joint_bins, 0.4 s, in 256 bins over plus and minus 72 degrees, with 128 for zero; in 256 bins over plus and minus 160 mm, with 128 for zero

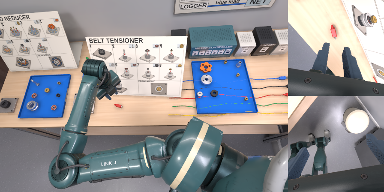R joints -17 126 17 112 -59 75 -152, 388 -354 256, 0 0 -100, 0 -100 0, 110. L joints 102 135 -96 116 -97 96 -124, 125 581 135, 0 1 -100, 97 -25 0, 26. Torso joints 433. Base. Camera -14 255 790, 28 28 -92, 52 -85 -10

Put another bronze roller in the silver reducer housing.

128 128 128 128 128 127 128 255 132 110 123 152 133 130 170 60 130 128 128 128
